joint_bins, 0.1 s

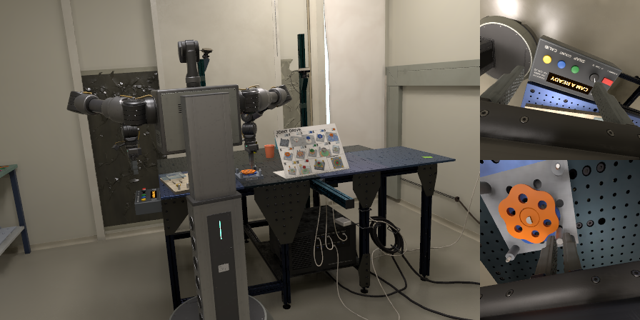R joints 94 55 -120 103 -63 -4 53, 467 -417 77, 0 0 -100, 99 -11 0, 10. L joints 102 40 -116 128 -70 -4 85, 413 265 148, 0 0 -100, 100 0 0, 102. Torso joints 783. Base. Camera -1632 426 574, 92 -34 -20, -36 -93 -7

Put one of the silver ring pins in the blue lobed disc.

127 128 128 127 129 127 128 0 128 128 128 128 128 128 128 235 128 128 128 128
